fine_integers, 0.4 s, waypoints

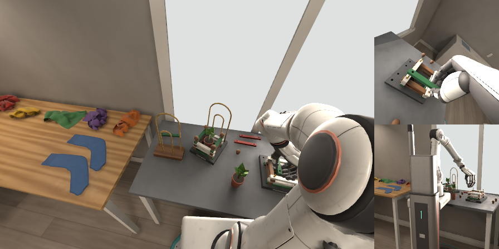R 392 -256 166, -4 0 -100, -21 -98 0, 12, tips 21 50 176, 29 83 178, 6 83 178, -18 78 172, -39 81 155. Base. Camera 22 159 792, 71 3 -70, 4 -100 0
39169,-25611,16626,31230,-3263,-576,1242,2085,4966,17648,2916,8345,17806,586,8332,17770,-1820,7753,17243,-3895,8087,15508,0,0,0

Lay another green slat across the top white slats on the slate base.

39541,-25526,14789,31073,-2823,-376,55,2156,6884,17045,2852,6970,17321,623,7635,17470,-1800,7754,17306,-3865,8094,15507,6,1,0
